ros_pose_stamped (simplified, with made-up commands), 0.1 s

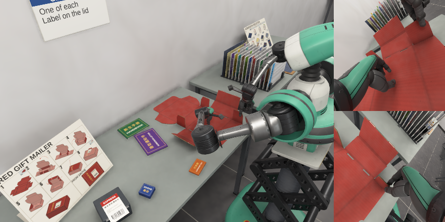R 351 -115 71, 2 24 -97, 27 -94 -23, 0, tips 15 39 126, 16 55 126, 6 44 74, -10 40 66, -21 39 60. L 488 9 22, 9 -21 -97, -34 91 -23, 14, tips 16 -27 124, 15 -68 126, 6 -43 74, -10 -40 66, -22 -39 59. Base. Camera -134 970 930, 58 -56 -59, -72 -69 -6
right_pose: {position: {x: 0.3510, y: -0.1153, z: 0.0710}, orientation: {x: -0.983, y: -0.134, z: -0.027, w: 0.118}}
right_gripper: {position: 0.0000}
right_thumb: {thumb_x: 0.0149, thumb_y: 0.0388, thumb_z: 0.1256}
right_index: {index_x: 0.0161, index_y: 0.0547, index_z: 0.1264}
right_middle: {middle_x: 0.0064, middle_y: 0.0438, middle_z: 0.0743}
right_ring: {ring_x: -0.0100, ring_y: 0.0397, ring_z: 0.0664}
right_little: {little_x: -0.0214, little_y: 0.0389, little_z: 0.0597}
left_pose: {position: {x: 0.4877, y: 0.0095, z: 0.0222}, orientation: {x: -0.179, y: 0.977, z: -0.114, w: 0.027}}
left_gripper: {position: 0.0137}
left_thumb: {thumb_x: 0.0156, thumb_y: -0.0270, thumb_z: 0.1240}
left_index: {index_x: 0.0149, index_y: -0.0683, index_z: 0.1258}
left_middle: {middle_x: 0.0062, middle_y: -0.0433, middle_z: 0.0742}
left_ring: {ring_x: -0.0097, ring_y: -0.0401, ring_z: 0.0656}
left_little: {little_x: -0.0216, little_y: -0.0390, little_z: 0.0594}
base: {forward: 0.0000, left: 0.0000, turn_left: 0.000}

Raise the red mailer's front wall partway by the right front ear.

right_pose: {position: {x: 0.3533, y: -0.1155, z: 0.0692}, orientation: {x: -0.983, y: -0.134, z: -0.025, w: 0.119}}
right_thumb: {thumb_x: 0.0185, thumb_y: 0.0659, thumb_z: 0.1115}
right_index: {index_x: 0.0222, index_y: 0.0261, index_z: 0.1109}
right_middle: {middle_x: 0.0064, middle_y: 0.0438, middle_z: 0.0713}
right_ring: {ring_x: -0.0100, ring_y: 0.0397, ring_z: 0.0634}
right_little: {little_x: -0.0204, little_y: 0.0389, little_z: 0.0567}
left_pose: {position: {x: 0.4858, y: 0.0095, z: 0.0045}, orientation: {x: -0.178, y: 0.977, z: -0.116, w: 0.024}}
left_gripper: {position: 0.0240}
left_thumb: {thumb_x: 0.0135, thumb_y: -0.0161, thumb_z: 0.1259}
left_index: {index_x: 0.0148, index_y: -0.0678, index_z: 0.1258}
left_middle: {middle_x: 0.0061, middle_y: -0.0434, middle_z: 0.0739}
left_little: {little_x: -0.0214, little_y: -0.0390, little_z: 0.0596}
